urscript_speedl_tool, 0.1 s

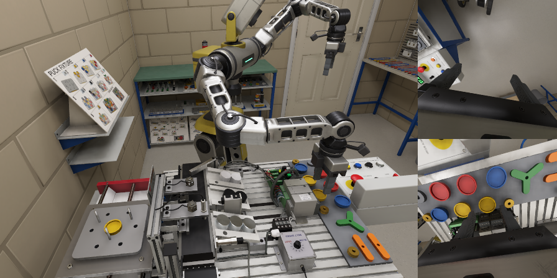R 335 530 565, 0 100 0, 9 0 -100, 54. L 526 323 1082, 0 100 0, 53 0 85, 110. Base. Camera 1485, -2 53 85, 100 4 0

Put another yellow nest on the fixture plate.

speedl(in_tool([-0.001, 0.001, 0.017, 0.00, 0.00, 0.00]), a=5) # right
rq_move(130) # right
speedl(in_tool([0.000, 0.000, 0.000, 0.00, 0.00, 0.00]), a=5) # left
rq_move(0) # left
set_base([0.000, 0.000, 0.00])
